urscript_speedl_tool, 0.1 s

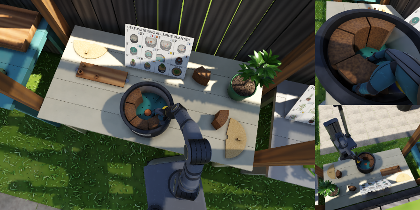R -9 1225 266, -23 86 -46, -53 29 80, 52, tips 14 7 104, 20 71 106, 6 72 105. Base. Camera 1395, 0 96 28, 100 0 0

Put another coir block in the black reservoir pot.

speedl(in_tool([0.000, 0.000, 0.000, 0.00, 0.00, 0.00]), a=5)
rq_move(137)
set_thumb([-0.020, -0.170, 0.050])
set_index([0.010, 0.100, 0.020])
set_middle([0.000, 0.080, 0.030])
set_base([0.000, 0.000, 0.00])
